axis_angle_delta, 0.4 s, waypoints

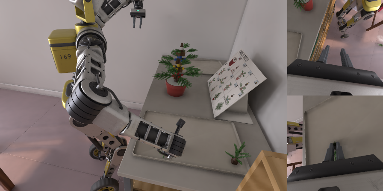R 293 -432 808, 21 63 -75, 86 -48 -17, 8. L 396 431 1109, -20 -46 -87, -92 40 1, 36. Base. Camera 58 -858 1376, 24 79 -56, 96 -29 1

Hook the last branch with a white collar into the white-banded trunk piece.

right position: 0.5 1.1 10.2; rotation: -0.37 -0.57 0.73 20.0; gripper: 0.0
base: 0.0 0.0 0.0
